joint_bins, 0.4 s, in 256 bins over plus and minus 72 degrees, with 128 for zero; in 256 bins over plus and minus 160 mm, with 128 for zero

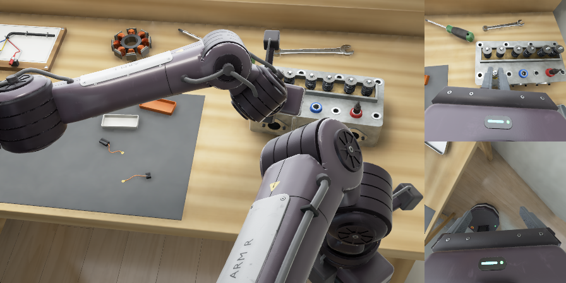R joints 134 26 -136 79 -76 42 132, 565 -243 165, 0 0 -100, 0 -100 0, 110. L joints 86 -6 -64 22 -59 -60 126, 779 101 85, 55 38 -74, 57 -82 0, 11. Torso joints 637. Camera 286 -410 875, 34 51 -79, 80 -60 -4

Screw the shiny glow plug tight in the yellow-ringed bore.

128 128 128 128 128 128 128 255 123 155 120 169 125 150 114 0 128
